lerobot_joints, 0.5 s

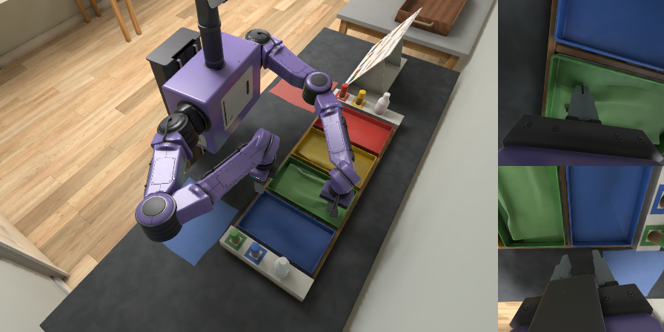R joints 108 64 77 142 -50 -104 105, 322 -176 937, 0 0 -100, 8 -100 0, 44. L joints 85 -10 83 46 60 99 -64, 553 -96 840, 0 0 -100, -100 2 0, 2. Torso joints 709. Base. Camera 555 -632 1800, -30 48 -83, 87 50 -3
{"right_j1.pos": 107.6, "right_j2.pos": 64.1, "right_j3.pos": 77.3, "right_j4.pos": 142.0, "right_j5.pos": -50.2, "right_j6.pos": -104.1, "right_j7.pos": 104.8, "right_grip.pos": 47, "left_j1.pos": 84.6, "left_j2.pos": -10.4, "left_j3.pos": 83.0, "left_j4.pos": 46.1, "left_j5.pos": 60.4, "left_j6.pos": 98.5, "left_j7.pos": -64.2, "left_grip.pos": 2, "t1.pos": 709.3, "forward.pos": 0.0, "left.pos": 0.0, "turn_left.pos": 0.0}

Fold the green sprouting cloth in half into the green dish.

{"right_j1.pos": 107.6, "right_j2.pos": 64.1, "right_j3.pos": 77.3, "right_j4.pos": 141.9, "right_j5.pos": -50.1, "right_j6.pos": -104.1, "right_j7.pos": 104.6, "right_grip.pos": 47, "left_j1.pos": 84.2, "left_j2.pos": -12.6, "left_j3.pos": 82.9, "left_j4.pos": 43.1, "left_j5.pos": 60.5, "left_j6.pos": 98.4, "left_j7.pos": -65.0, "left_grip.pos": 5, "t1.pos": 709.1, "forward.pos": 0.1, "left.pos": 0.0, "turn_left.pos": 0.0}
